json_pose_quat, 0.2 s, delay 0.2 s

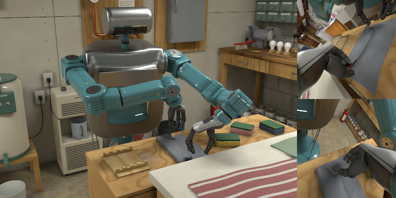R 386 141 53, 3 -11 -99, -59 80 -10, 32, tips 15 23 124, 21 70 125, 4 70 125. L 594 153 52, 1 -11 -99, 37 92 -10, 33, tips 15 -22 125, 21 -71 125, 4 -70 125. Base. Camera 1499 -328 560, -91 29 -30, 30 95 -1
{"right": {"position": [0.386, 0.141, 0.053], "rotation": [0.005, 0.308, -0.950, 0.057], "gripper": 0.032, "thumb": [0.015, 0.023, 0.124], "index": [0.021, 0.070, 0.125], "middle": [0.004, 0.070, 0.125]}, "left": {"position": [0.594, 0.153, 0.052], "rotation": [0.014, 0.188, 0.981, -0.051], "gripper": 0.033, "thumb": [0.015, -0.022, 0.125], "index": [0.021, -0.071, 0.125], "middle": [0.004, -0.070, 0.125]}, "base": [0.000, 0.000, 0.000]}

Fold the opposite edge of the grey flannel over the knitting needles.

{"right": {"position": [0.369, 0.170, 0.019], "rotation": [0.003, 0.353, -0.936, 0.003], "gripper": 0.033, "thumb": [0.016, 0.023, 0.124], "middle": [0.004, 0.071, 0.125]}, "left": {"position": [0.600, 0.201, 0.020], "rotation": [-0.001, 0.244, 0.970, 0.001], "gripper": 0.032, "index": [0.021, -0.070, 0.125]}}
